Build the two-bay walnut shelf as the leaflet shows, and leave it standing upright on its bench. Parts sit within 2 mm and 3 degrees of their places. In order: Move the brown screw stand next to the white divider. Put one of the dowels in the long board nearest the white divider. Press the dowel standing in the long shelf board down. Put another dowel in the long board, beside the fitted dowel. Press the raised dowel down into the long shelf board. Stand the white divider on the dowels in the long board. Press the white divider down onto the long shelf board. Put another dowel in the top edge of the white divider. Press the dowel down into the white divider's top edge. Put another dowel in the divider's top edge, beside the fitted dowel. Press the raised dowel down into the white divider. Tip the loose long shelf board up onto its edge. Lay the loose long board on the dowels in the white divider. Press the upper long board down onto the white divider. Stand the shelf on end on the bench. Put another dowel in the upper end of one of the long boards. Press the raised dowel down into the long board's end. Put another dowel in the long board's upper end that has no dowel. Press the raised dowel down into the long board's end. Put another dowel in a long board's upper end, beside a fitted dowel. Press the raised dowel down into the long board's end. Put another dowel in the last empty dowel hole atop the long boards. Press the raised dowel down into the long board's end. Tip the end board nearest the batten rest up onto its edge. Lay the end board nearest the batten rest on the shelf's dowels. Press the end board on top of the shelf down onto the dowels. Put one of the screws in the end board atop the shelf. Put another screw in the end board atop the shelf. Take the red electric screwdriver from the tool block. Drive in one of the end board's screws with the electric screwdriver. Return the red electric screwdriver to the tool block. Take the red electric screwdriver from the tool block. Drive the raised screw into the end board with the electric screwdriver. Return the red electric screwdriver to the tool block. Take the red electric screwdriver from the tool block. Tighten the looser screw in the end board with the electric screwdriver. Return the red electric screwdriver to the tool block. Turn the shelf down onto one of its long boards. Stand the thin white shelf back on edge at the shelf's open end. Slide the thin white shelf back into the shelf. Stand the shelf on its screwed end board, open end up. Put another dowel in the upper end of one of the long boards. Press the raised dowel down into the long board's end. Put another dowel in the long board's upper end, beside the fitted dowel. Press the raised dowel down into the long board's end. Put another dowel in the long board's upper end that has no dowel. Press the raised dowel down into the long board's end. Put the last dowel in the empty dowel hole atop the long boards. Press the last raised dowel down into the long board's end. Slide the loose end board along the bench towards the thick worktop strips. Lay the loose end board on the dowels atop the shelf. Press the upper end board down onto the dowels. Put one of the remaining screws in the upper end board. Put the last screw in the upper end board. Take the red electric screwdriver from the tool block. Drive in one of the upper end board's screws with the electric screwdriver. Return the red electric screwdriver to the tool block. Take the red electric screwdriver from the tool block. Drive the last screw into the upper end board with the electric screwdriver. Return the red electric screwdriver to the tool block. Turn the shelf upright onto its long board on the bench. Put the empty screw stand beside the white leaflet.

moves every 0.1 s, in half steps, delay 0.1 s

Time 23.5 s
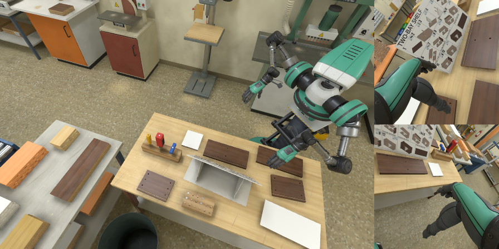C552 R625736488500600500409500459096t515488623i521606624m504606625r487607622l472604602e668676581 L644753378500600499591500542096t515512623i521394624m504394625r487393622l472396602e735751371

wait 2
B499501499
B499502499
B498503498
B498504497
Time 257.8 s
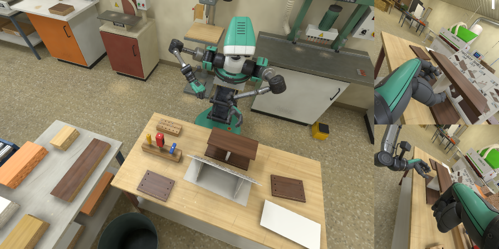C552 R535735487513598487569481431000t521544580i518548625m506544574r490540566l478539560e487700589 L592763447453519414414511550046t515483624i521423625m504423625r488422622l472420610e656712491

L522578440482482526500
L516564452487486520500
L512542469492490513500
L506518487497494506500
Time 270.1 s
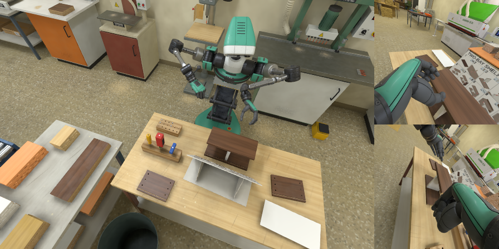C552 R535735487513598487570481431000t521544580i518548625m506544574r490540566l478539560e487700589 L604731435460558429417509555042t515482624i521425626m503425625r487424622l472422609e682692505

L500500500
hold
B500501500
B500506499
B500514497
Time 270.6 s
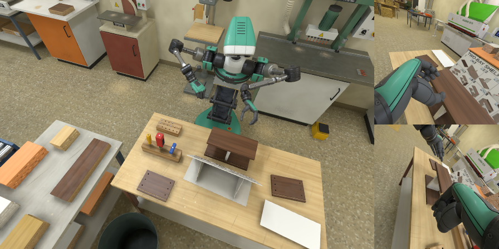C552 R535735487513598486569481431000t521544580i518548625m506544574r490540566l478539560e488700589 L605731434460558429417510555042t515482624i521425626m503425625r487424622l472422609e683692504

B500522495
B501529494
B501535492
B501542490
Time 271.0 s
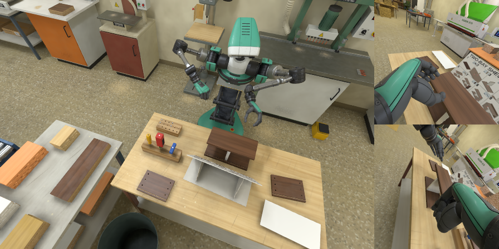C552 R544735484513598486568481429000t521544580i518548625m506544574r490540566l478539560e499700587 L613731430458558430418509556042t515482624i521425626m503425625r487424622l472422609e692692499

B501548489
B502553489
B502558488
B502562487
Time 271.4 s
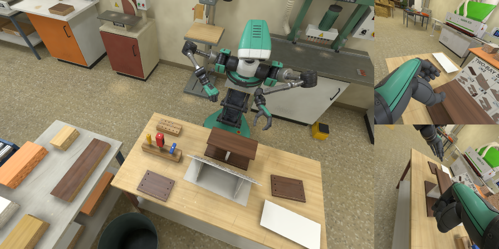C552 R561735478513598486566481427000t521544580i518548625m506544574r490540566l478539560e519700582 L628731422456558431420509559042t515482624i521425626m503425625r487424622l472422609e709692488

B502565486
B502567485
B502569485
B502570485
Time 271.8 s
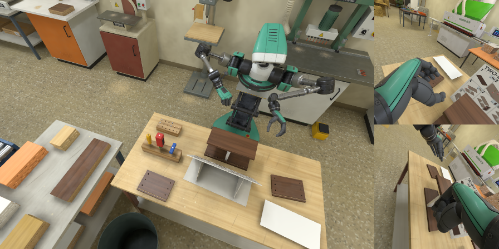C552 R582735470512598485563481424000t521544580i518548625m506544574r490540566l478539560e545700575 L646731411453558433423509563042t515482624i521425626m503425625r487424622l472422609e730692473

B503569485
B503568485
B502566486
B502564486
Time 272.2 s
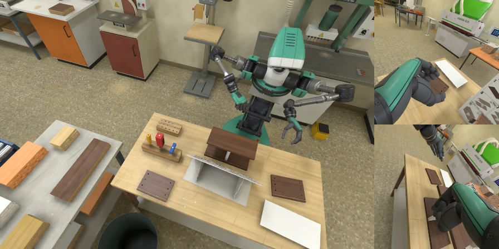C552 R603735460511598485559481422000t521544580i518548625m506544574r490540566l478539560e571700567 L665731398450558435425509566042t515482624i521425626m503425625r487424622l472422609e751692457

B502560487
B502556488
B501551489
B501545490
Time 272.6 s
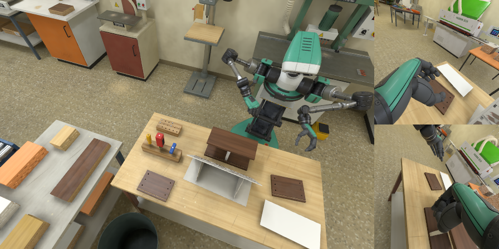C552 R621735451511598485556481420000t521544580i518548625m506544574r490540566l478539560e592700559 L680731387448558437428509569042t515482624i521425626m503425625r487424622l472422609e768692443

B501539492
B501532493
B501525494
B501518496
